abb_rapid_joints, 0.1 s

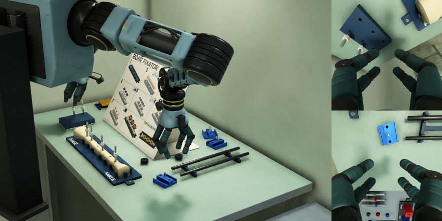R joints 42 83 -82 137 -125 68 -102, 273 -277 141, 0 0 -100, 95 -31 0, 43, tips 19 -29 131, 19 30 132, -19 29 131, -19 -29 131. L joints 87 52 -122 103 -102 77 -93, 383 309 128, -19 29 -94, -85 -52 1, 24, tips 18 20 131, 19 -20 131, -19 -20 131, -19 19 131. Torso joints 905. Base. Camera -747 -1120 795, 71 60 -37, 65 -76 0
T_ROB_R: MoveAbsJ [42.1,83.1,-82.4,136.6,-124.7,67.9,-101.8], vmax, fine, tool0;
T_ROB_R: g_MoveTo 42.6;
T_ROB_R: Set_thumb [18.9,-29.2,131.2];
T_ROB_R: Set_index [18.6,29.6,131.5];
T_ROB_R: Set_middle [-18.6,28.8,131.3];
T_ROB_R: Set_ring [-18.6,-29.1,131.2];
T_ROB_L: MoveAbsJ [86.5,51.9,-122.1,103.1,-102.0,76.9,-93.4], vmax, fine, tool0;
T_ROB_L: g_MoveTo 24.2;
T_ROB_L: Set_thumb [18.4,20.4,130.6];
T_ROB_L: Set_index [18.6,-20.1,130.9];
T_ROB_L: Set_middle [-18.6,-19.8,131.2];
T_ROB_L: Set_ring [-18.6,19.4,130.8];
Set_torso [905.4];
Set_base [0.0,0.0,0.0];

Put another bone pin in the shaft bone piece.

T_ROB_R: MoveAbsJ [42.0,82.9,-82.6,136.4,-125.0,67.8,-101.8], vmax, fine, tool0;
T_ROB_R: Set_index [18.6,29.5,131.6];
T_ROB_R: Set_middle [-18.6,29.1,131.3];
T_ROB_R: Set_ring [-18.6,-29.0,131.3];
T_ROB_L: MoveAbsJ [84.8,51.6,-120.9,90.8,-98.2,78.4,-97.9], vmax, fine, tool0;
T_ROB_L: g_MoveTo 24.3;
T_ROB_L: Set_thumb [18.4,20.9,130.6];
T_ROB_L: Set_index [18.6,-20.2,130.9];
T_ROB_L: Set_middle [-18.6,-20.1,131.3];
T_ROB_L: Set_ring [-18.6,19.5,130.8];
Set_torso [907.3];
